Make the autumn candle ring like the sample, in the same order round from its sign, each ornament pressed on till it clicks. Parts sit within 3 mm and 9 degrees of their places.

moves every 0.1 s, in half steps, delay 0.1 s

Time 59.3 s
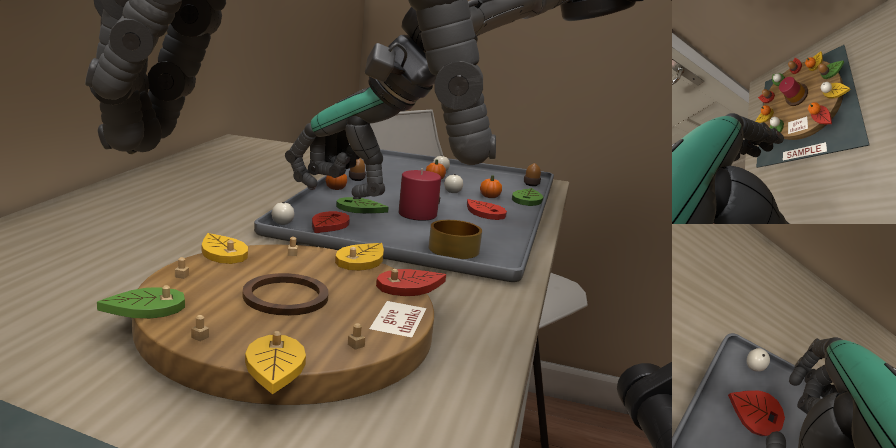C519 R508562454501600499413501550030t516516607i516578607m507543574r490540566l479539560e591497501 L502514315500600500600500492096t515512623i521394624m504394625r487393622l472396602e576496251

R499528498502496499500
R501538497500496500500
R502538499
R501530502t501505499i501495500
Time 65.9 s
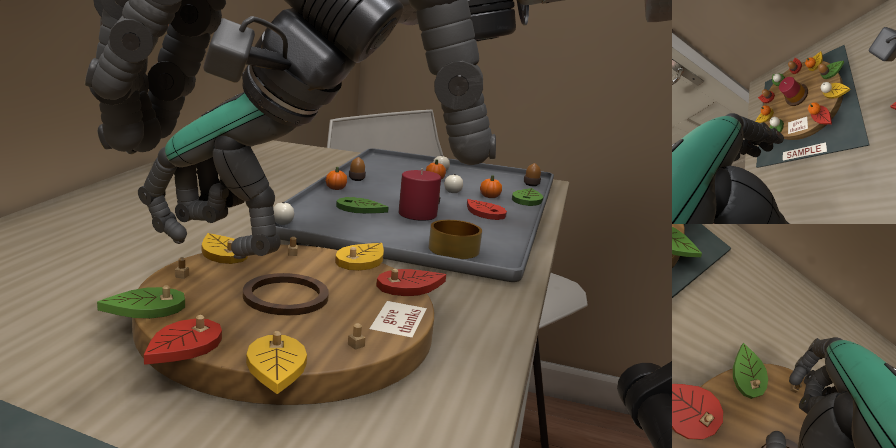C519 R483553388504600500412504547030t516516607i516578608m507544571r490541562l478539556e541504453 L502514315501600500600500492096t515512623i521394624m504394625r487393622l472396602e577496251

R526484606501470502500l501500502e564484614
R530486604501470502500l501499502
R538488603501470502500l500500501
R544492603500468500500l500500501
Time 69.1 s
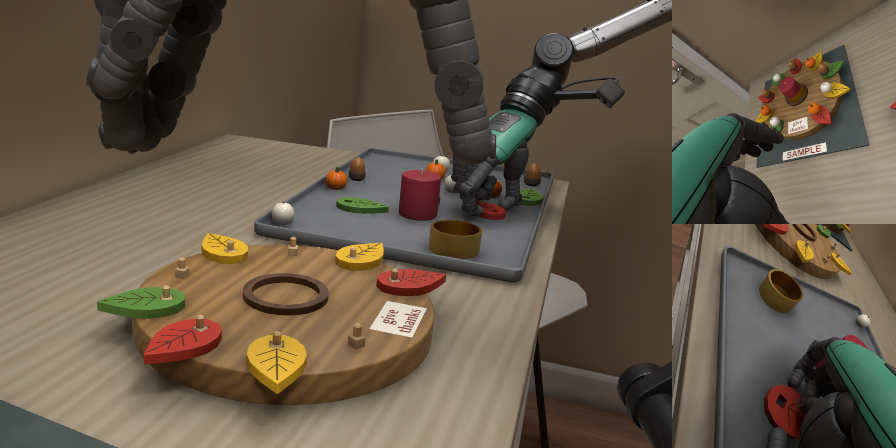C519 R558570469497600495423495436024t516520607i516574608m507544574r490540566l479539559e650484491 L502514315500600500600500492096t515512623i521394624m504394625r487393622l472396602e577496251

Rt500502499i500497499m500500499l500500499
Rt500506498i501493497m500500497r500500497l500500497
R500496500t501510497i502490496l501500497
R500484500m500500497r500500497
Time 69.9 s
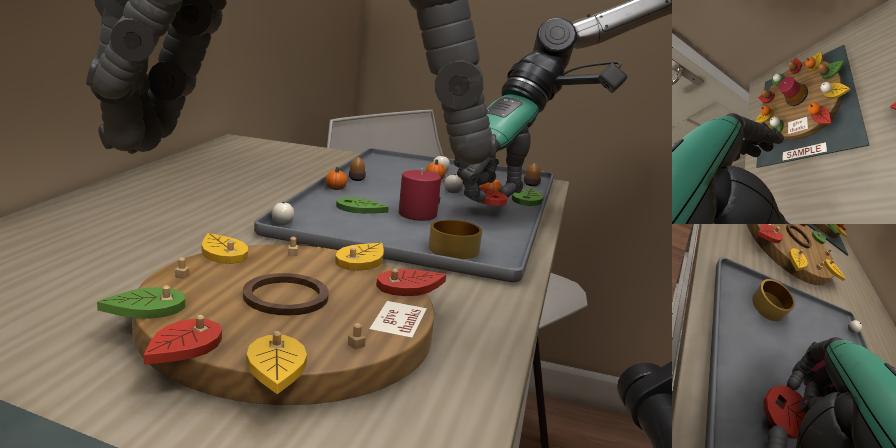C519 R558564468497600496424495436022t516521607i517572607m507544569r491540561l479540555e652482489 L502514315500600500600500492096t515512623i521394624m504394625r487393622l472396602e577496251

R444436454500486500500
R431450444500482500500m500500497r499501498l500501498
R425466438500482500500
R421478433500482500500
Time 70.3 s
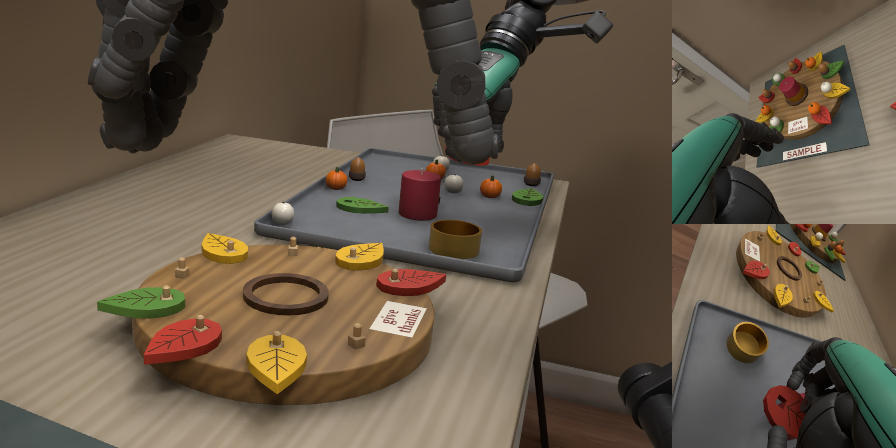C519 R547550459498600496430496429022t516521607i517572608m507544565r490540558l479540553e643483495 L502514315500600500600500492096t515512623i521394624m504394625r487393622l472396602e577496251

R421484433500482500500m500501498r500501499l500501499
R421490433498480501500
R418496432498480501500
R418500432501482502500r500502499
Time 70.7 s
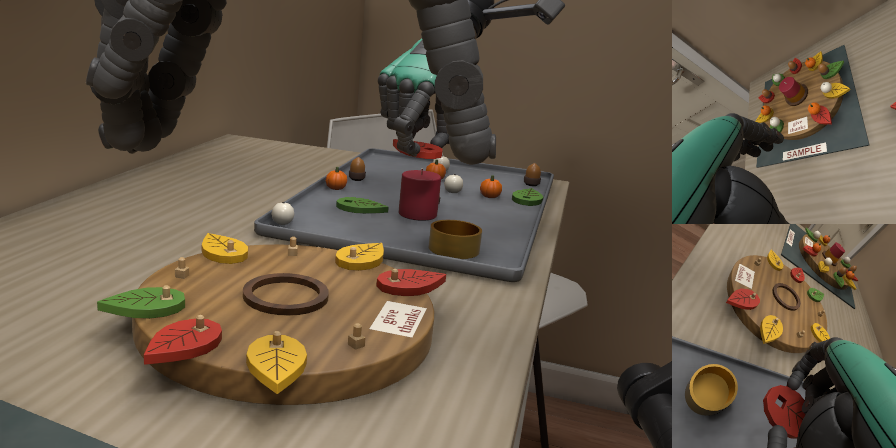C519 R530547445499600496441496420023t516521607i517572608m507545563r490541557l478542551e618487503 L502514315500600500600500492096t515512623i521394624m504394625r487393622l472396602e577496251

R421502433501482502500
R421504433499480503500
R421506433499480503500e386516469
R421510433501480502500e388512459
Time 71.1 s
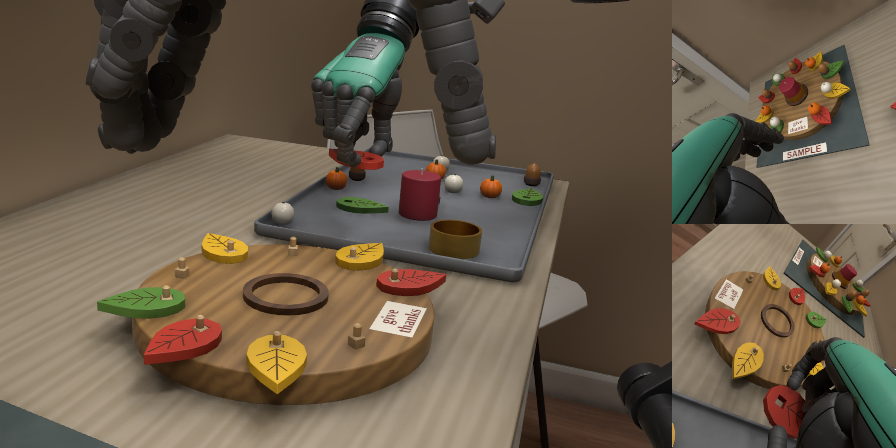C519 R513547431500600496453496412023t516521607i517572608m507545562r490543556l478542551e592493501 L502514315500600500600500492096t515512623i521394624m504394625r487393622l472396602e577496251

R421510433501482502500e396512452
R421514433500482500500
R421516433499480503500
R421522435499480503500
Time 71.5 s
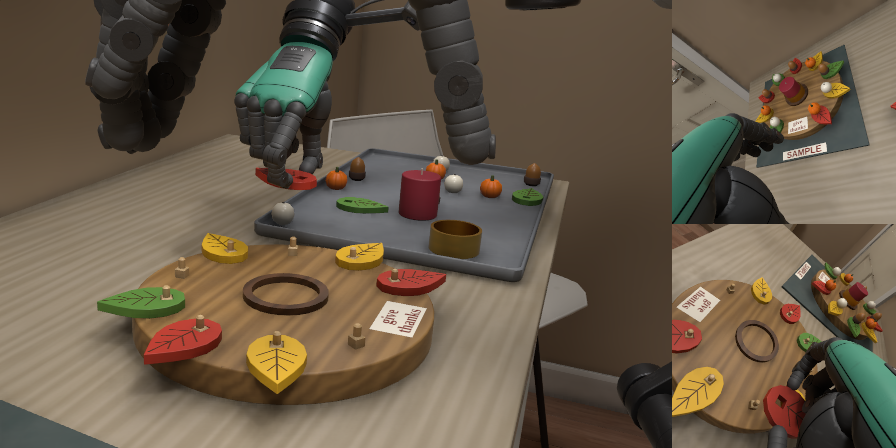C519 R496549416501600496466496406023t516521607i517572608m507545562r490543556l478542551e569496491 L502514315500600500600500492096t515512623i521394624m504394625r487393622l472396602e576496251

R424524436501482502500
R429528443501484502500
R438528450501486502500
R456528466499490503500
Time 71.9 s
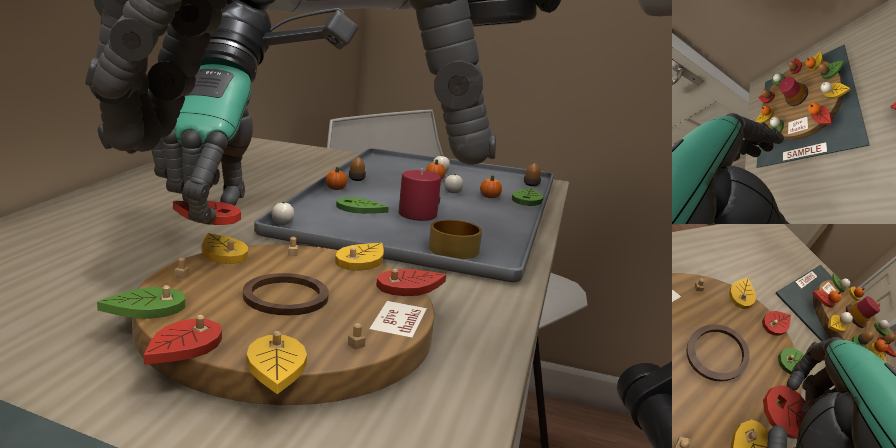C519 R479554402501600495480496402023t516521607i517572608m507545562r490543556l478542551e551501473 L502514315500600500600500492096t515512623i521394624m504394625r487393622l472396602e576496251

R475524480499494503500e478506463
R489514494
hold
R501500502
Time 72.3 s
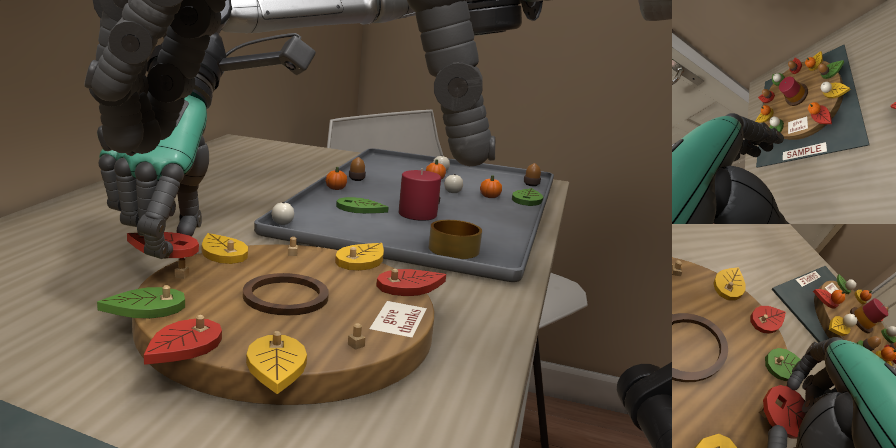C519 R473559397501600495485495401023t516521607i517572608m507545562r490543556l478542551e545503464 L502514315501600500600499492096t515512623i521394624m504394625r487393622l472396602e576496251

hold
hold
R501504502499502498500
R502508504498506494500
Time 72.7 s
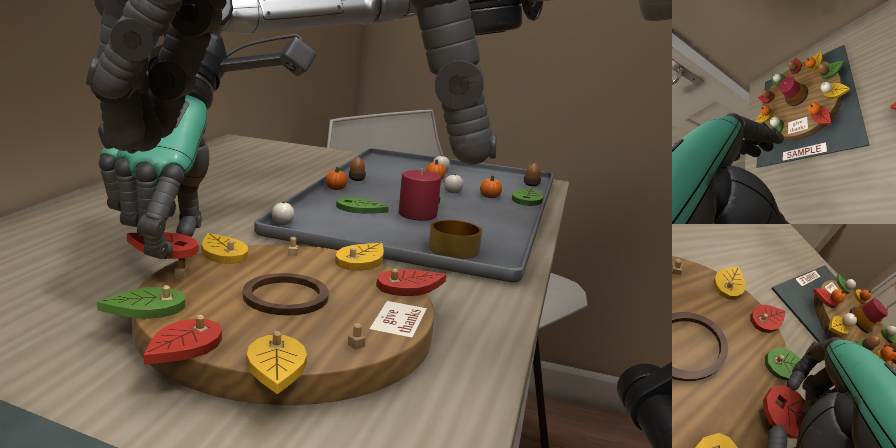C519 R473559397500600495485495401023t516521607i517572608m507545562r490543556l478542551e545503464 L502514315500600500600500492096t515512623i521394624m504394625r487393622l472396602e576496251

R501510502
R501510502
R502510499
R502510499
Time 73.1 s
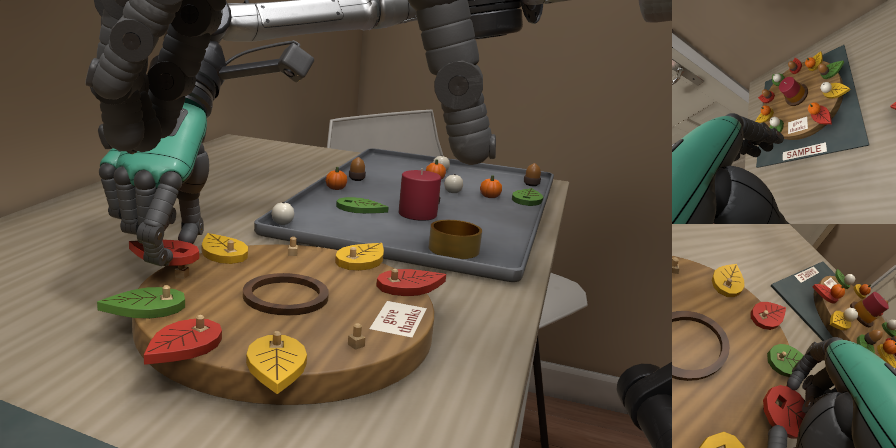C519 R473561397503600494482494402023t516521607i517572608m507545562r490543556l478542551e546504464 L502514315500600500600500492096t515512623i521394624m504394625r487393622l472396602e576496251

R500510500
R500510500
R500506500
hold
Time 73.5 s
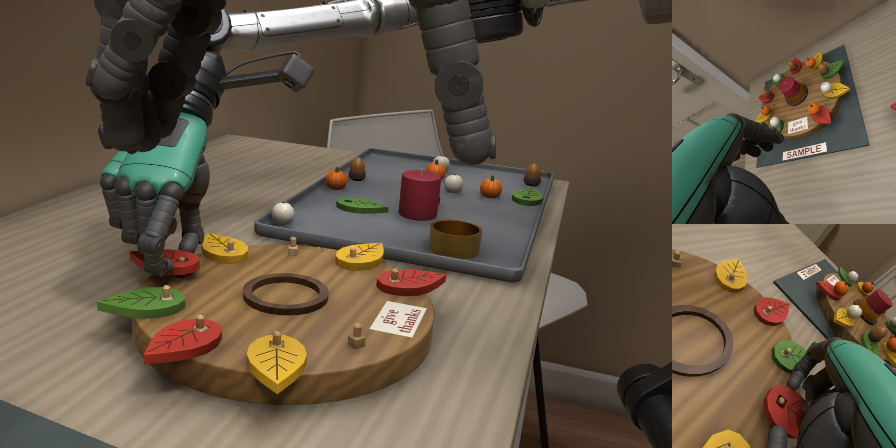C519 R473563397503600494482494402023t516521607i517572608m507545562r490543556l478542551e546505463 L502514315500600500600500492096t515512623i521394624m504394625r487393622l472396602e576496251

hold
R502504499
R502508499t501509497i502491497
R500508500t500503499i500497499
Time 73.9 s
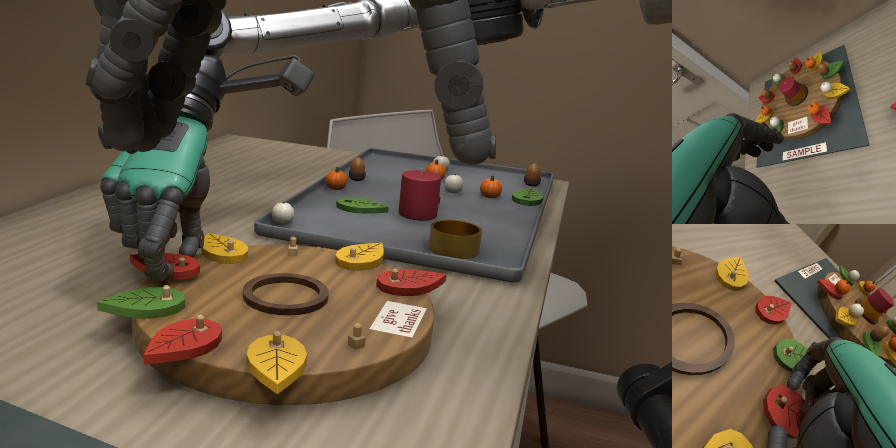C519 R473564397503600494482494402023t516521607i517572608m507545562r490543556l478542551e546506463 L502514315500600500600500492096t515512623i521394624m504394625r487393622l472396602e576496251

R499504503t500499500i500501500
R502502504t499498501
R502498504t499497501i500502500
R503482507t499497500i499502500
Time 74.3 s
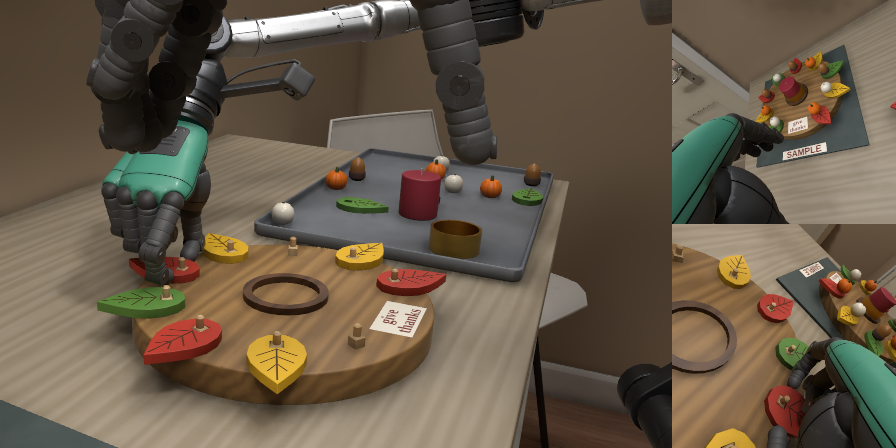C519 R473565397503600494482494402025t516520607i517574608m507545562r490543556l478542551e546506463 L502514315500600500600500492096t515512623i521394624m504394625r487393622l472396602e576496251

R509468516t499495501i499505500m500500502r500499501l500499501
R522466538502500499500t500497500m500499506r500497503l500498504
R537476563502502499500i500502500m500498507r500498506l500499503
R548484580m500499507l501499505e549484573
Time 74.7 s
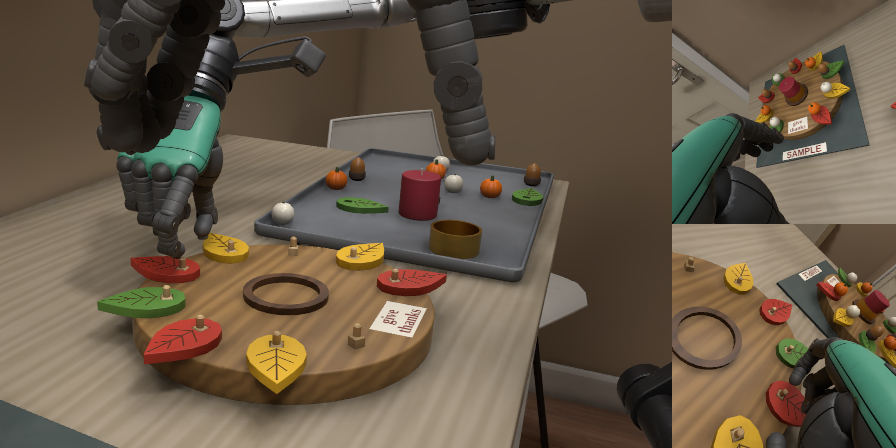C519 R477559403503600495482496402031t516515608i516578608m507544566r490541558l478540554e548504468 L502514315501600500600500492096t515512623i521394624m504394625r487393622l472396602e576496251

R554492588502500499500m500500506r500500503l501499504e558484571
R553494591502500499500r500500502l501499504e562488566
R553500591502500499500r500500502l500500502e566494560
R555502592502502499500r500500502e569492556
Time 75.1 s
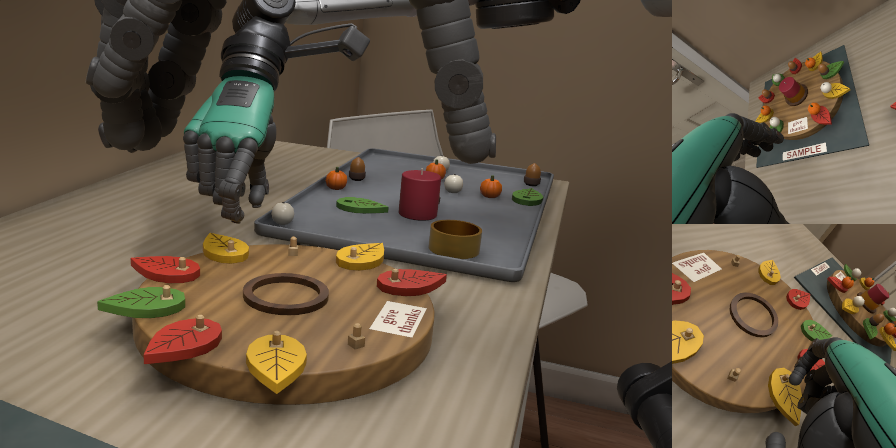C519 R487558422502600496481496402031t516515607i516578608m507543573r490540563l479539558e560501483 L502514315500600500600500492096t515512623i521394624m504394625r487393622l472396602e577496251

R555502592r500500502l500500501e568486550
R553504593502500499500r500500502e569488543
R552504591503500501500
R554506590
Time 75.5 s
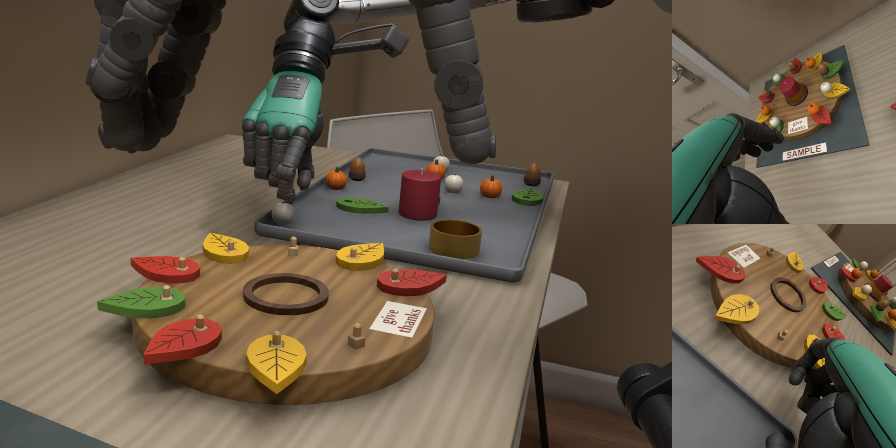C519 R499558442501600497480497402031t516515607i516578608m507543574r490540566l479539560e575499494 L502514315500600500600500492096t515512623i521394624m504394625r487393622l472396602e576496251

R552506591502500499500
R551508587502502499500
R549508582
R537508565502500499500
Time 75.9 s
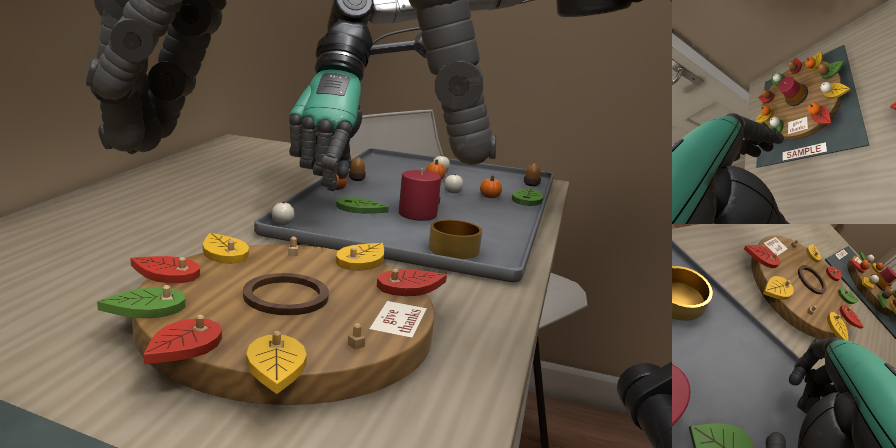C519 R510560461500600498479498402031t516515607i516578608m507543574r490540566l479539560e590497500 L502514315501600500600500492096t515512623i521394624m504394625r487393622l472396602e577496251

R525506544
R512504519
R502500506
hold
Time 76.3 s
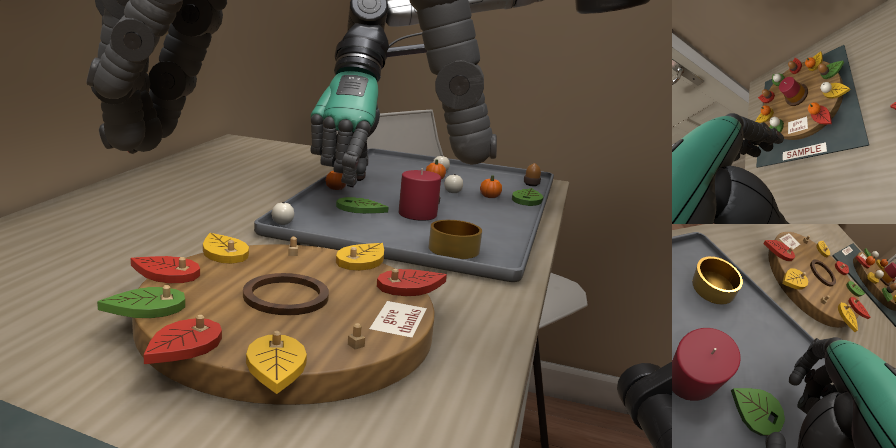C519 R515561469501600498479498402031t516515607i516578608m507543574r490540566l479539560e596495502 L502514315500600500600500492096t515512623i521394624m504394625r487393622l472396602e576496251

hold
R500518500
R500538500
R502542499
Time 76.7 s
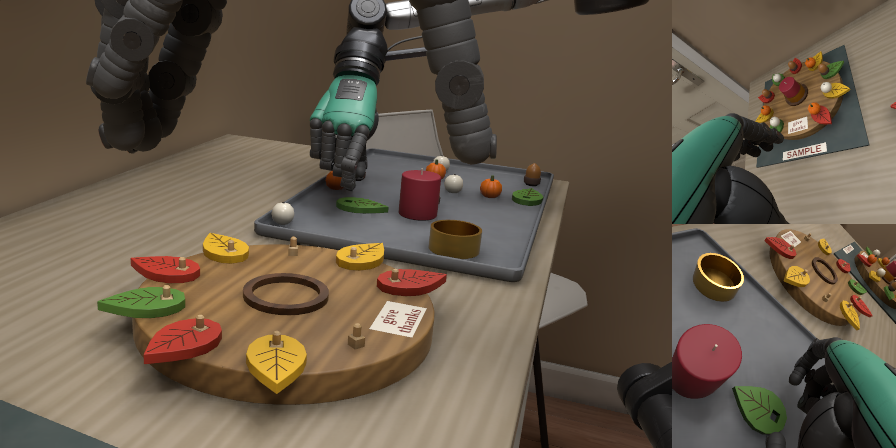C519 R515564469501600499479499402031t516515607i516578608m507543574r490540566l479539560e596495502 L502514315500600500600500492096t515512623i521394624m504394625r487393622l472396602e576496251

R502536499t500502499i500498500
R500522500t500504499i500495500
R502510499t500504499
Rt501505500i501495500
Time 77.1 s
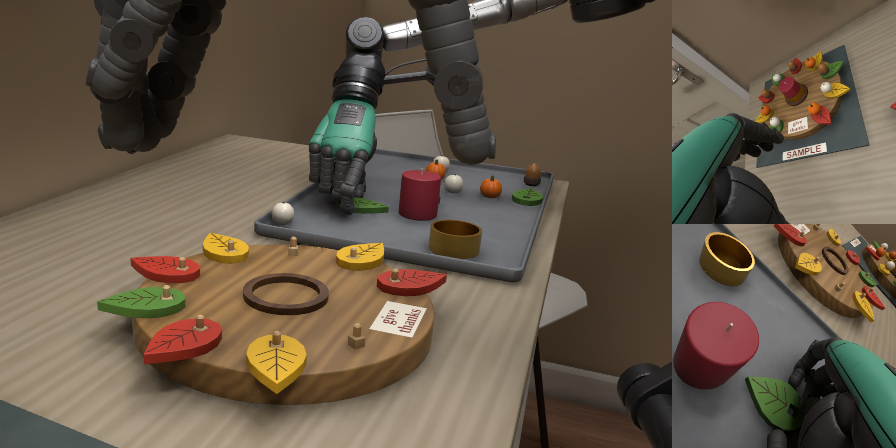C519 R515570469501600498479499402026t516518606i516575608m507543574r490540566l479539560e595498501 L502514315500600500600500492096t515512623i521394624m504394625r487393622l472396602e576496251

Rt501504500i501495500
Rt500499500i500499500
Rt500502499i501496498m500500499r500500499l500500499
Rt500507498i501492497m500500497r500500497l501500497
Rt501511497i502490496
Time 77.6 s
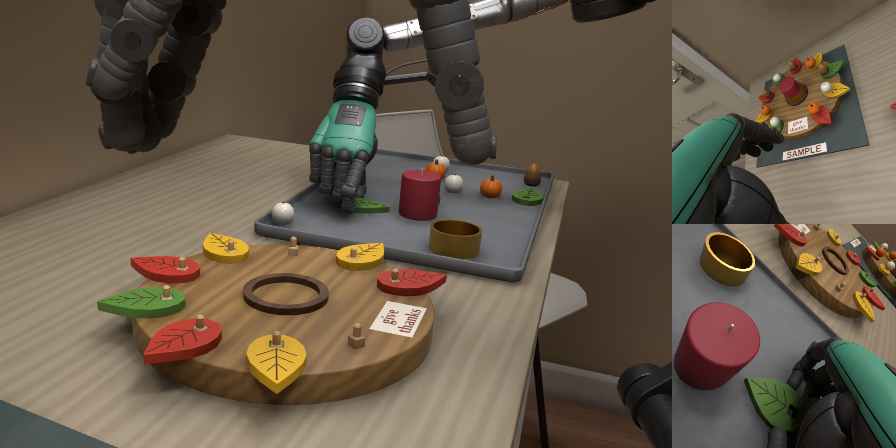C519 R515570469501600498479499402024t516519606i517572607m507543574r490540566l479539560e595498501 L502514315500600500600500492096t515512623i521394624m504394625r487393622l472396602e576496251

R499496498t501510498i501491497m500500497r500500497l501500497
R499486492500502500500t501512497i501489497m500500497r500500497
R499476483500504500500m500500497r500500497l500500498
R498470458500508500500m500500497r500500497l500500498
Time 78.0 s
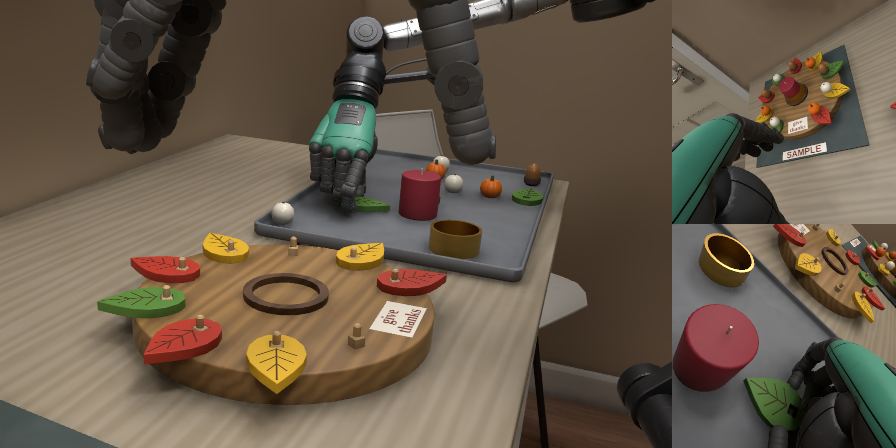C519 R515569468501600499479499402021t516521606i517571607m507544569r490540562l479539556e595497501 L502514315500600500600500492096t515512623i521394624m504394625r487393622l472396602e576496251

R495468431500512500500i502489496m500500497r500500497l500501498
R493472410500516500500
R494476401500518500500m500500497r500501498l500501498e488496498
R494480396500520500500e479496496
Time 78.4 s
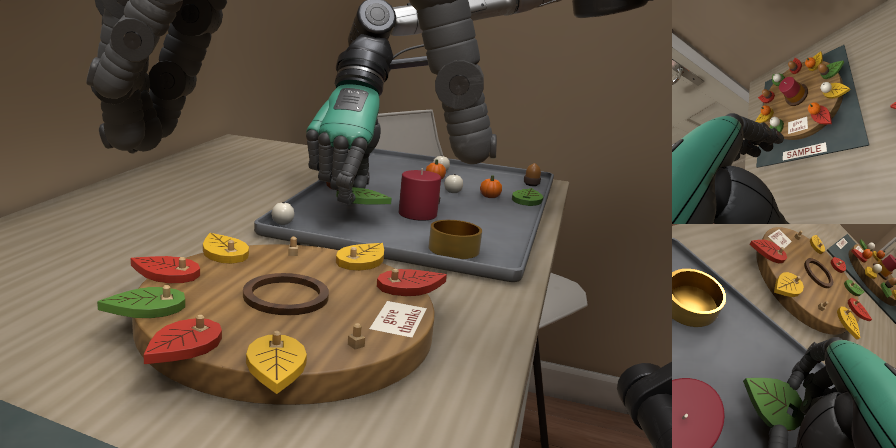C519 R514563455501600499470500404021t516521606i517571607m507544566r491540558l479540553e595496502 L502514315500600500600500492096t515512623i521394624m504394625r487393622l472396602e576496251

R493482395500520500500e471502492
R493484395500520500500m500501499r499501499l500501499e463508489
R493486395498520501500e455506486
R493488395498520501500
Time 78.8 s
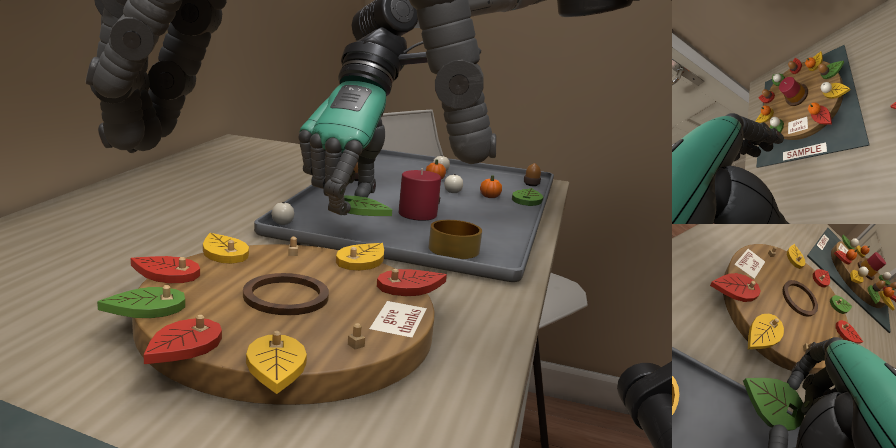C519 R512560433502600500457501410021t516521606i517571607m507544563r490541557l479541552e589497500 L502514315500600500600500492096t515512623i521394624m504394625r487393622l472396602e577496251

R493490395500520500500r500502499
R495490394500520500500
R495490394498520501500
R493492395498520501500
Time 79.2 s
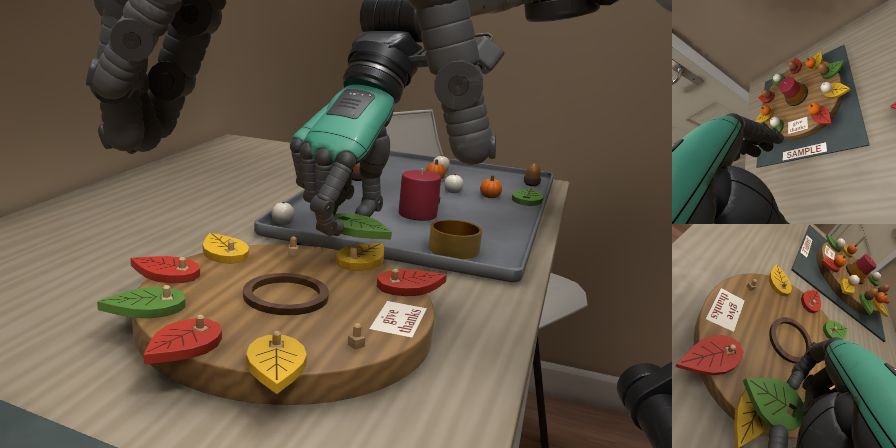C519 R511558411502600501444502417022t516521606i517571607m507545563r490543556l478541551e576499495 L502514315500600500600500492096t515512623i521394624m504394625r487393622l472396602e576496251

R494494396500520500500e426514446
R493494395500522500500e424512436
R494496396498520501500e429516428
R495500403498518501500e437518426
